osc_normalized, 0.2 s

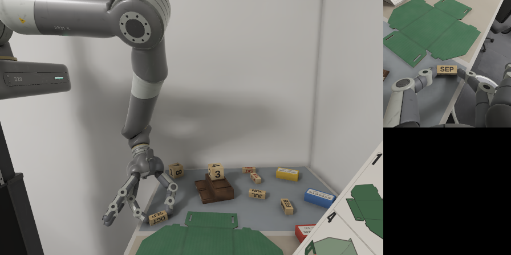R 407 51 24, 34 -62 -71, -87 -50 3, 45, tips 0 -35 176, 30 126 156, 0 33 179, -30 126 156. Base. Camera 582 -465 392, -11 96 -24, 99 10 -6

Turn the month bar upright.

[0.000, 0.000, 0.000, 0.000, 0.000, 0.000, 0.61, 0.000, 0.000, 0.000, 0.000, 0.000, 0.000, 0.000, 0.000, 0.000, 0.000, 0.000, 0.000, 0.000, 0.000, 0.000]
